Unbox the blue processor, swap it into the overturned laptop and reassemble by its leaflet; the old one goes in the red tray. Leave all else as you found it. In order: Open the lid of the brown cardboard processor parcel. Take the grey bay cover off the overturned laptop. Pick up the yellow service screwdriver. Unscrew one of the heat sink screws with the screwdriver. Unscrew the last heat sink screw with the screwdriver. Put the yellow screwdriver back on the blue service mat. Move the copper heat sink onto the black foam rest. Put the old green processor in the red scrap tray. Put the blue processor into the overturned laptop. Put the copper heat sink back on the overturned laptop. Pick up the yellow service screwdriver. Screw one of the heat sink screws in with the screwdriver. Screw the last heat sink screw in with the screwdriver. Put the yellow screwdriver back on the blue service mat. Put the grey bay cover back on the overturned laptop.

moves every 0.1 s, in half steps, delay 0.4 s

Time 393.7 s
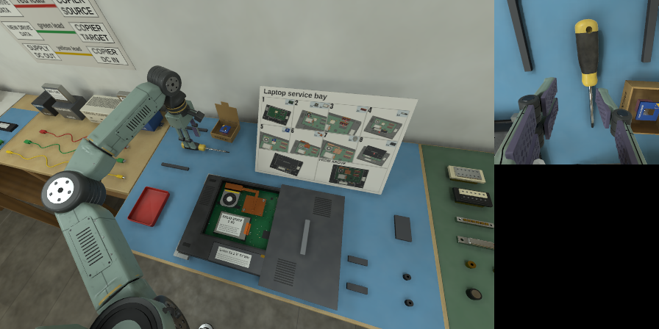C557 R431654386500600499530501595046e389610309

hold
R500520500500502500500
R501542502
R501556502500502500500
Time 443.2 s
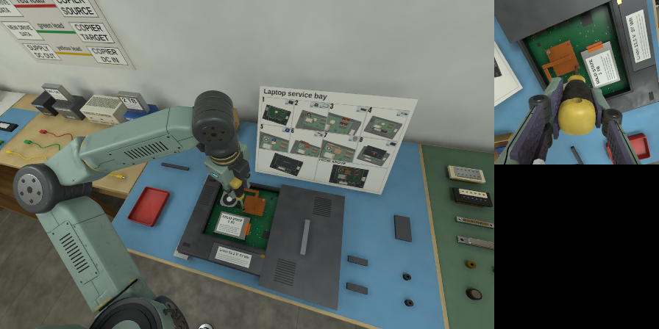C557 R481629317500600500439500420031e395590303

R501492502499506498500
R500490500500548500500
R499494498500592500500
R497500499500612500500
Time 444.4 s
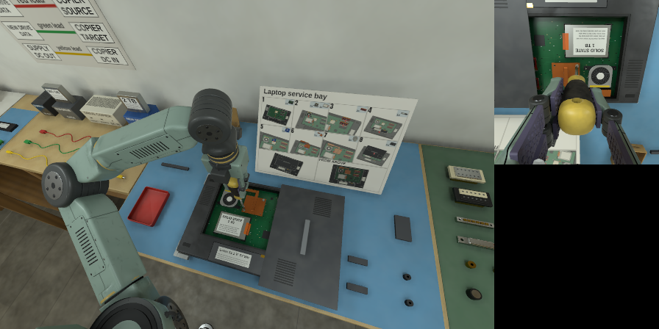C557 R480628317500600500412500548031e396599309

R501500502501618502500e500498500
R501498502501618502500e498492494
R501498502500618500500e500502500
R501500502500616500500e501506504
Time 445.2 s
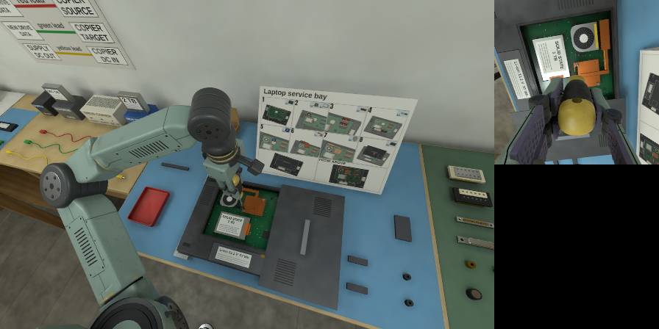C557 R480627318500600501561499580031e396599309

R500500500501616502500e504506505
R502500499500618500500e502498499
R502500499500610500500e497486491
R502502499500566500500e497486491
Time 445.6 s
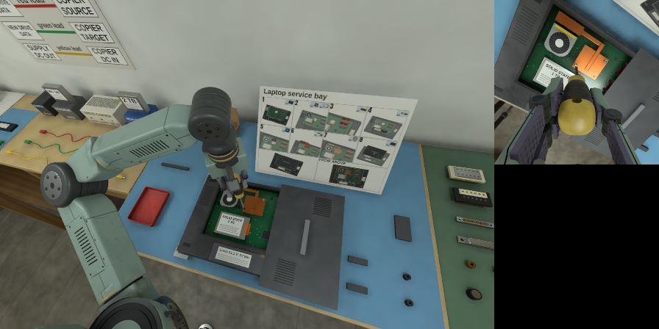C557 R480628318500600501600500505031e397599309

R500506500500526500500
R500508500
R500508500500492500500
R500506500500452500500
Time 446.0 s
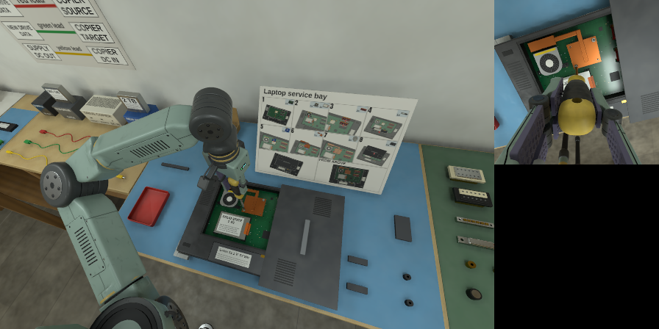C557 R481628318500600500578500438031e396598308

R498506501500410500500e489466474
R498506501499388498500
R498506501499382498500e492474477
R498506501500382500500e499498496
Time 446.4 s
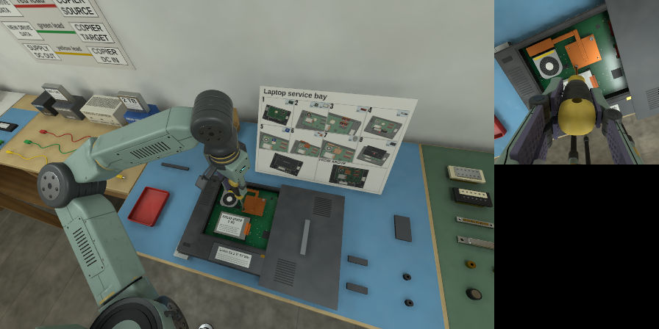C557 R481629318500600501586500448031e396596307

R500506500498382501500e500510506
R499506498497382499500e498504501
R499506496499384498500e495500498
R499506498499382498500e496502499
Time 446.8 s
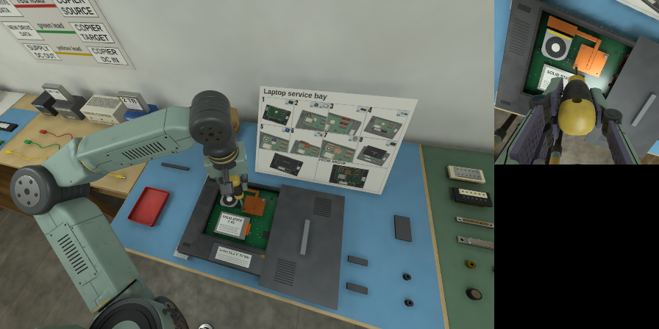C557 R480629318500600501596500529031e394591303

R499506498497382499500e499506503
R501506497497380499500e499508504
R501506497499382498500e498504501
R501506497499382498500e498502501
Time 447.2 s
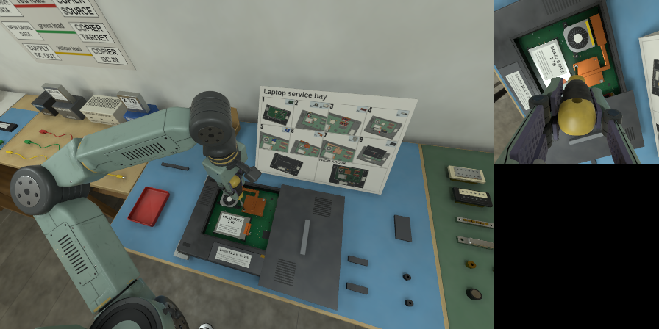C557 R480629317500600501541499591031e394590302

R502506499499384498500e498502501
R504506499499380498500e499506504
R504506499499382498500e499508504
R504506499499384498500e499508504
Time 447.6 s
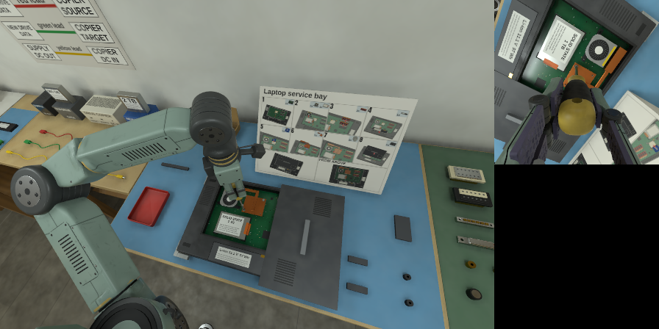C557 R480629317499600501457499590031e394590302

R503506501499384496500e496504501
R503506501499384496500e496502499
R503506501501382497500e498504501
R504506501501382497500e501506502
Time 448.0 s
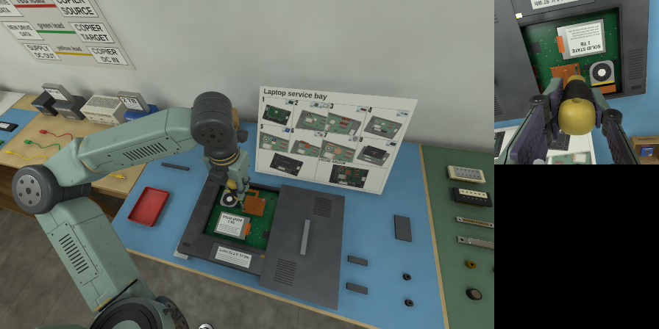C557 R480629317499600501403499524031e395590303

R503506503499390498500e498494494
R503506501499430498500
R500506500501474497500
hold
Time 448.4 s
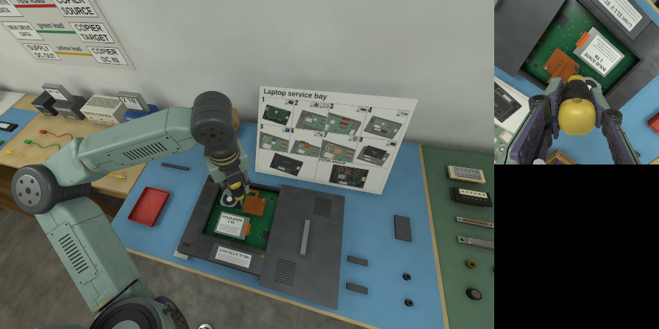C557 R481629317499600501418500442031e395590303

hold
R503498501
R503490501500506500500
R500490500500548500500e507530525
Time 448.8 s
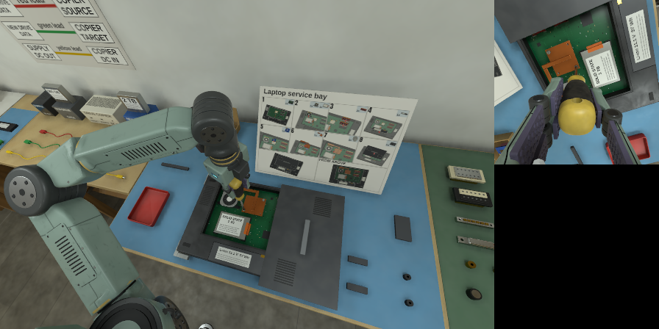C557 R481629317500600501440501420031e394588301

R497496499500592500500e509558544
R498500501500612500500
R498500501501614502500e510538528
R499500498501618502500e503510508
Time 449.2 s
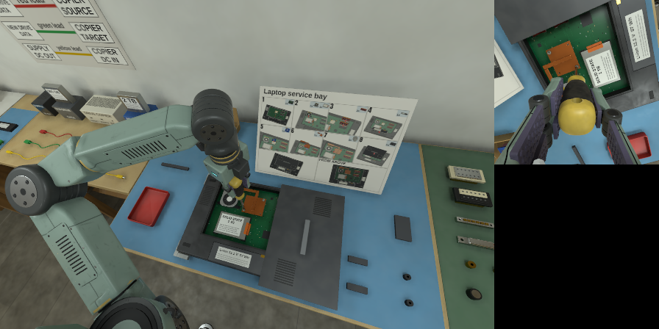C557 R481627317500600501429500429031e395590303

R497500499501618502500e499494496
R498500501500616500500e496494495
R498500501500616500500e499506503
R498500501500616500500e501506502
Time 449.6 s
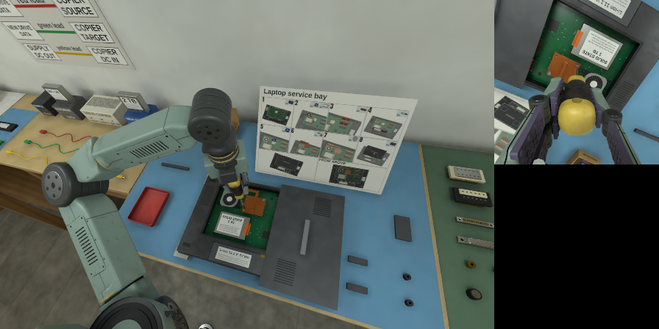C557 R481627317500600501400500507031e397599309

R499500503500616500500e499498498
R499498503500616500500e498492494
R501500502501614502500e501500502
R501500502501614502500e503502503
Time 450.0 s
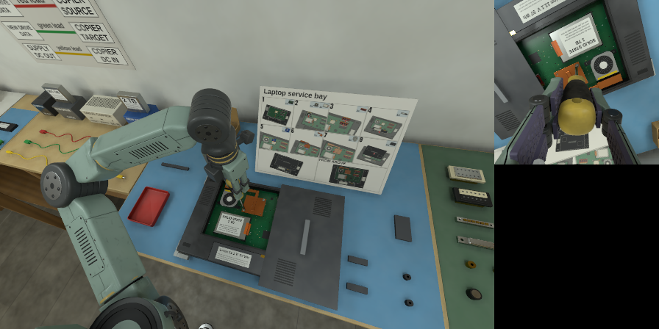C557 R480627317500600501440500580031e396599309

R501500502500614500500e500500500
R501500502500616500500e499496496
R501500502500616500500e500500500
R503498501501616502500e503498501
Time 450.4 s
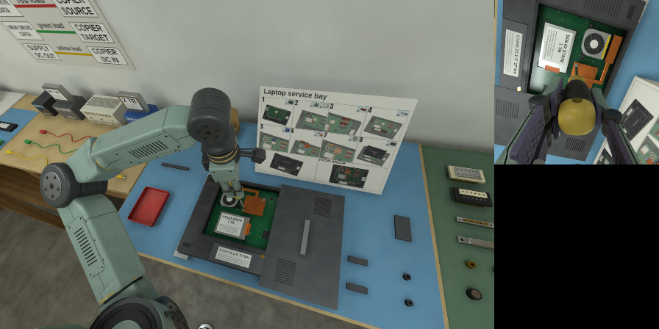C557 R480627318500600501522499598031e396599309

R502498499501616502500e504504505
R502500499500618500500e503504503
R502500499500616500500e499496498
R502500499501616502500e500498500
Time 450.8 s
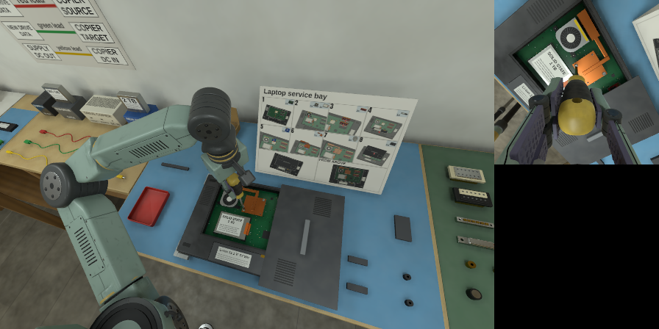C557 R480627318500600501588499547031e396599309

R502500499501608502500e504506505
R502504499500566500500
R500506500500526500500
R500508500
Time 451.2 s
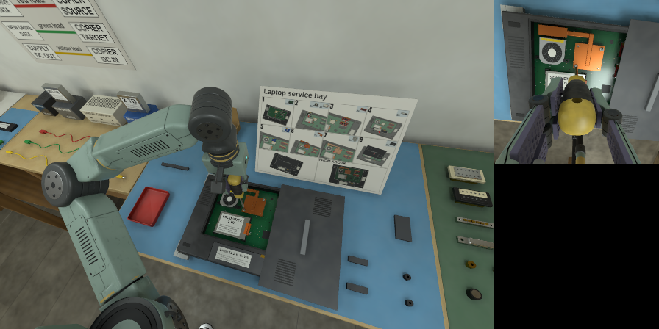C557 R481627318500600501592500462031e397599309

R500508500500492500500
R500506500500452500500e489474481
R498506501500408500500
R498506501499386498500e486456465
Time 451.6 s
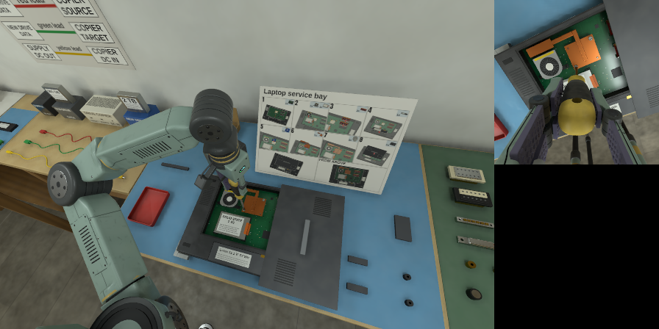C557 R481629318500600501577501436031e397601311

R498506501499382498500e490462470
R498506501497382499500e493478481
R498506501497380499500e496494493
R499506498499382498500e499506503
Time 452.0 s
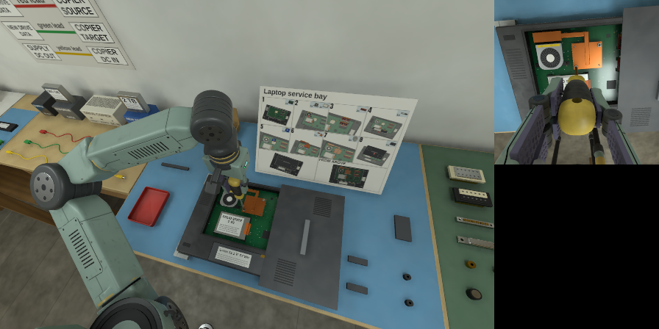C557 R481629318500600501599500486031e395594305

R499506498499380498500e498504501
R499506498499380498500e498504501
R499506498499382498500e496504501
R501506497499382498500e498504501
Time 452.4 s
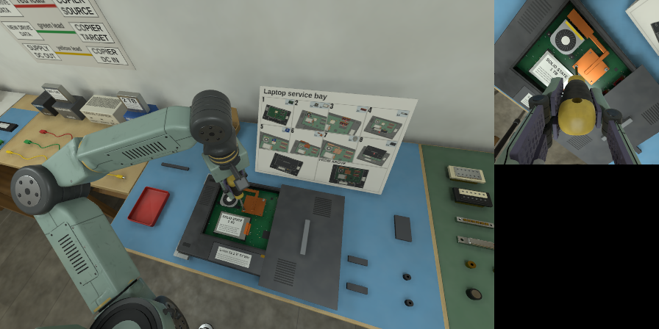C557 R480629318500600501575499566031e394590303

R501506497499382498500e499506503
R502506499499380498500e497508503
R502506499499380496500e496504501
R502506499499382496500e496502499
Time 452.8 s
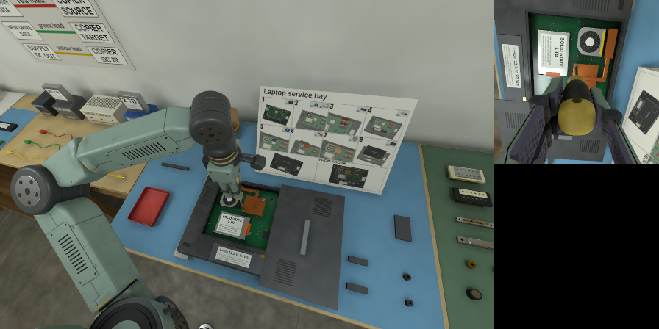C557 R480629317499600501499499600031e394590302

R502506499499382498500e497502499
R504506499499384498500e498504501
R504506499501382497500e499506503
R504506499501380497500e499508504
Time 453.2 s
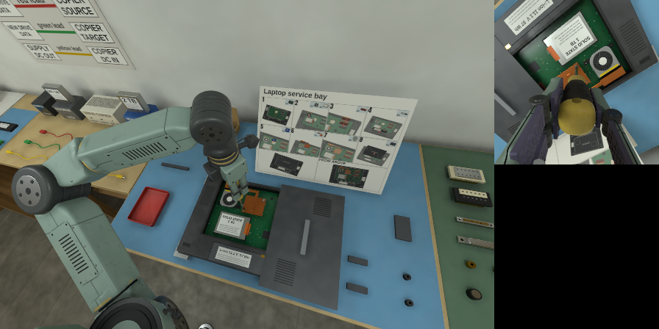C557 R480629317499600501422499563031e394590303

R503506501499380498500e499504503
R503506503499382498500e497498497
R503506501501390497500e499508504
R503506501501428497500e499514509
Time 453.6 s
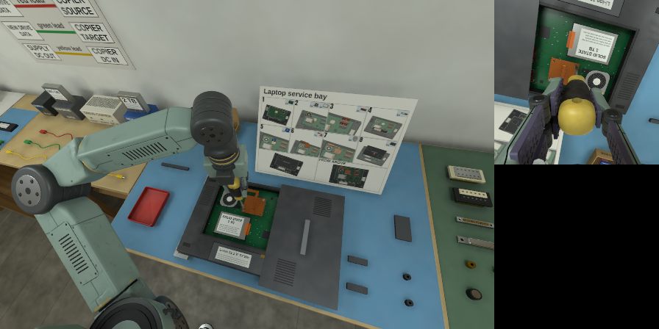C557 R480629317499600501402500482031e395590303

R501506502499472498500
hold
hold
R500498500
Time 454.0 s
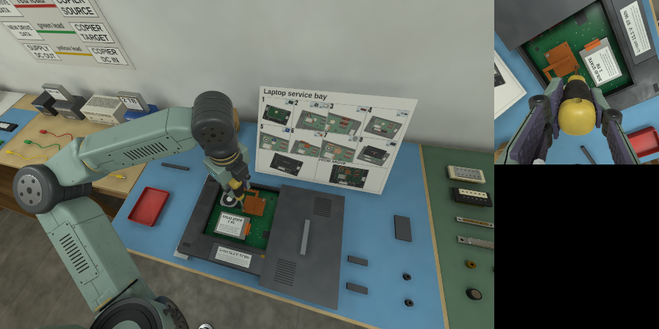C557 R481629317500600501438500422031e395591304

R500490500500506500500
R500490500500546500500
R499496498500590500500e512554540
R498500501500612500500e511546532
R498502501501618502500e503516509
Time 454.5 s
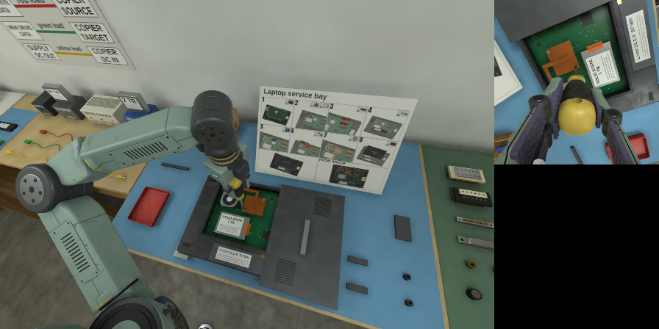C557 R481628317500600500439500421031e395591304

R497498499501616502500e499496498
R497498499500616500500e499504503
R498500501500616500500e499506503
R499502503500618500500e499498498
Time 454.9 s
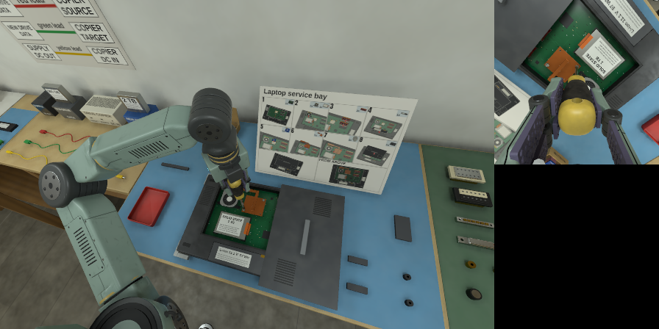C557 R481627317500600500403500474031e396599309

R501500502500616500500e498492494
R498498501500614500500e500502500
R498500501501614502500e501506504
R501500502501614502500e500500500
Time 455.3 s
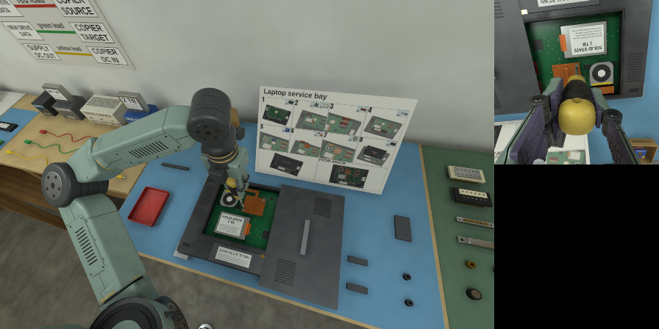C557 R480627317500600501418500557031e396599309

R501500502500614500500e499494496
R501500502500618500500e499498498
R501500502500616500500e500500500
R501500502500618500500e502498499
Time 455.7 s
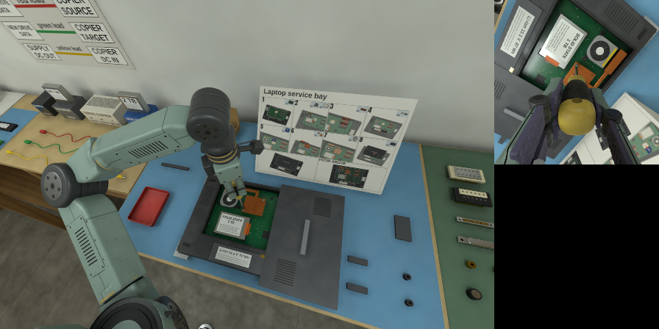C557 R480627317500600501489499599031e396599309

R503498501501618502500e503500503
R502498499501618502500e503500503
R502500499500618500500e501496497
R502500499500616500500e501502502
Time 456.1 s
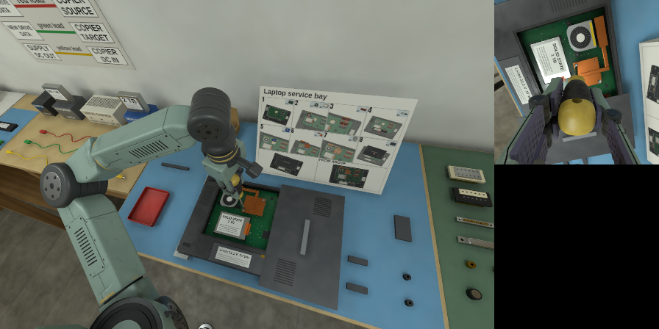C557 R480627318500600501569499573031e396599309

R502500499501616502500e501504504
R502500499501608502500e502496499
R500504500500570500500e499496496
R500506500
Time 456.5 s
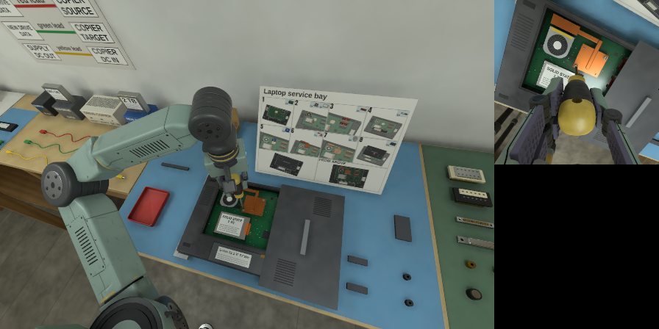C557 R481627318500600501600500493031e397599309

R500508500500504500500
R500508500500492500500
R500506500500452500500
R498506501499408498500e489468474
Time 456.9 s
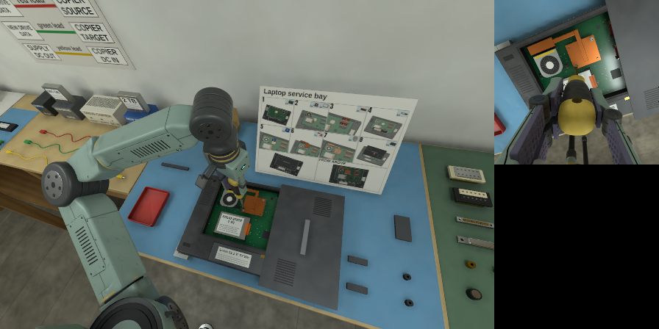C557 R481628318500600501577500436031e396599309

R498506501499388498500
R498506501497382499500e493470475
R500506500497382499500e497492492
R500506500497382499500e499496496
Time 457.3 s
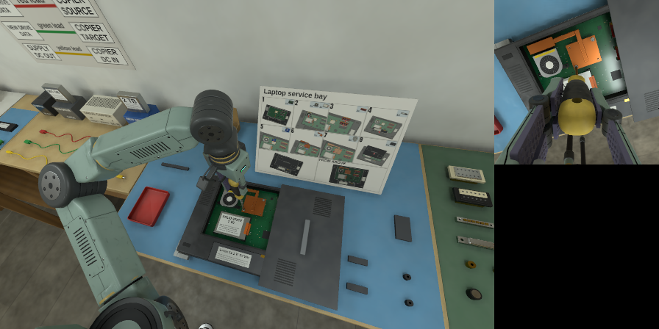C557 R481628318500600501590500456031e395595306

R499504498499380498500e497498497
R499506498499380498500e496504499
R499506498499382498500e497508503
R499504498499382498500e498510505
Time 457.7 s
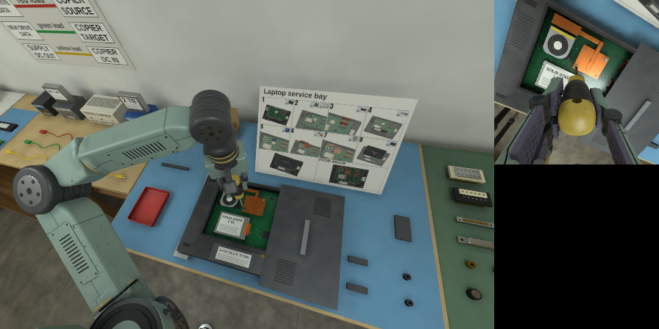C557 R480628318500600501592500539031e394590303

R501506497499384498500e498504501
R502506499499382498500e499498498
R502506499499384496500e497502499
R502506499499384496500e496506501
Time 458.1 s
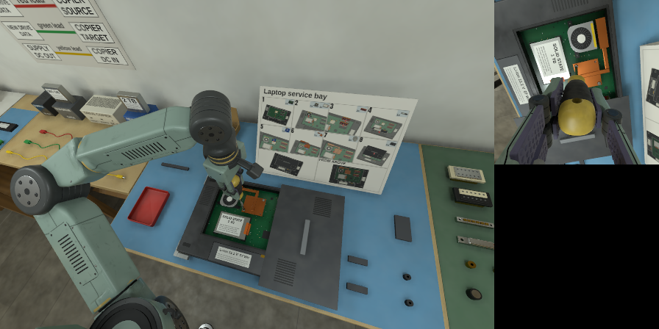C557 R480628317500600501529499596031e394591303

R502506499499380498500e498508505
R504506499499384498500e500510506
R504506499499382498500e498502501
R502506499501382497500e497500497
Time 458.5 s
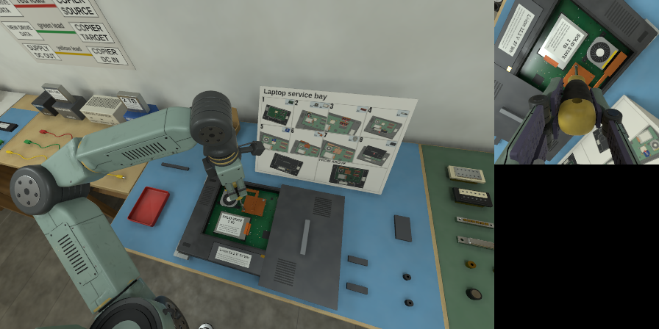C557 R480628317499600501446499584031e394590302

R502506499501382497500e496502499
R503506501499380498500e499506503
R503506503499380498500e499506504
R503506501499392498500e497500499
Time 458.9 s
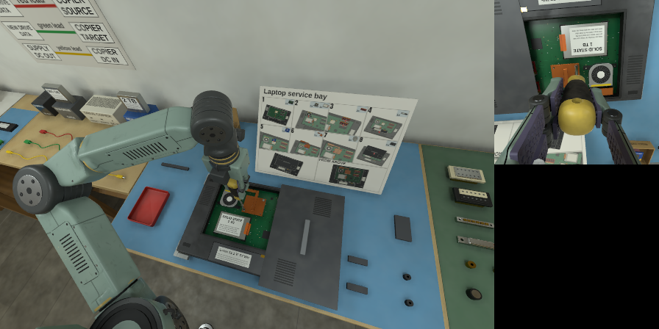C557 R480628317499600501401499515031e394590302

R503506501501430497500e497498497
hold
hold
R501506502499498498500
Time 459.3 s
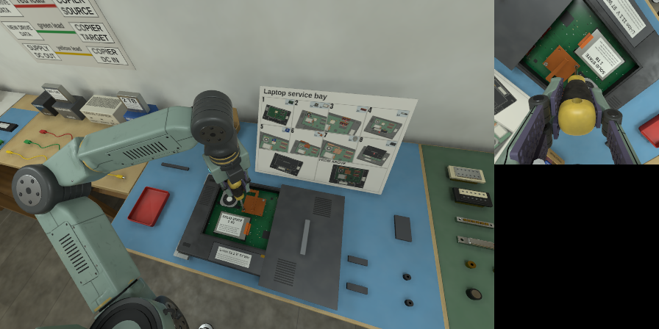C557 R481628317500600500425500434031e395590303

R501504502
R500498500
R500492500502508499500
R500490500502548499500
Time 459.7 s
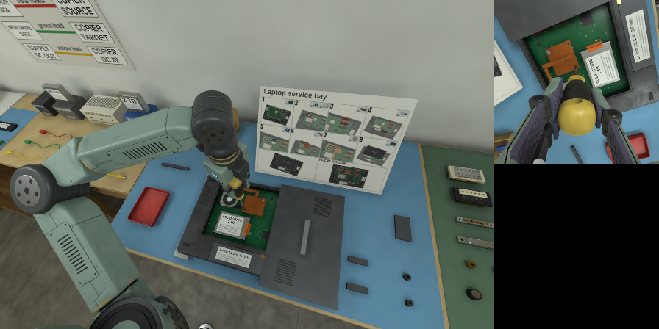C557 R481628317500600500440500420031e395589302

R500494500500590500500e512552540
R498500501499610503500e514552540
R500502500499616503500e511534526
R499500498500614500500e503510508
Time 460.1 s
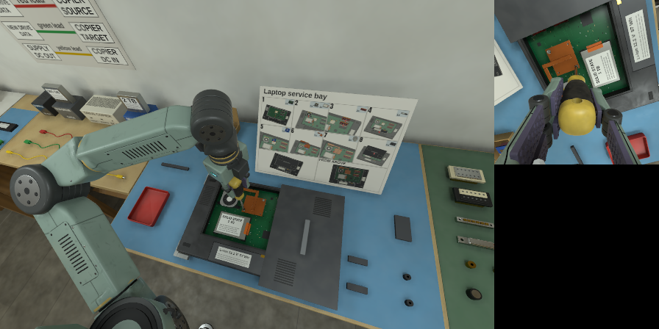C557 R481627317500600501434501425031e395591304

R497498499500616500500e497498497
R498500501500618500500e496492493
R499500503500616500500e500502500
R498500501500614500500e501504502
